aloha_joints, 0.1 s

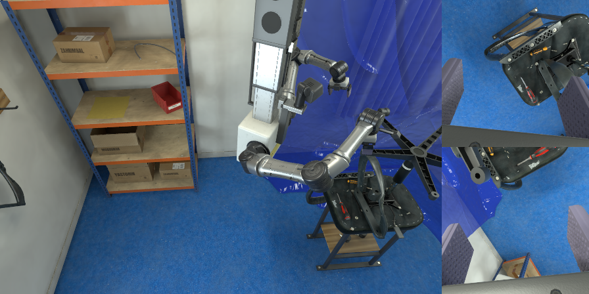R joints 117 18 -76 84 -71 94 61, 498 7 706, 19 29 -94, 24 -94 -24, 94. L joints 35 124 -5 128 115 -90 -67, 282 451 639, 25 22 -94, 97 -9 23, 94. Torso joints 372. Base. Camera 387 -1085 1585, -37 60 -72, 86 51 -1
[0.606, 2.173, -0.080, 2.233, 2.007, -1.571, -1.161, 1.00, 2.046, 0.307, -1.321, 1.463, -1.231, 1.643, 1.060, 1.00, 0.372, 0.000, 0.000, 0.000]

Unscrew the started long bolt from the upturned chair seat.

[0.607, 2.172, -0.080, 2.234, 2.008, -1.571, -1.160, 1.00, 2.046, 0.307, -1.322, 1.463, -1.230, 1.644, 1.060, 1.00, 0.372, 0.001, 0.001, 0.001]
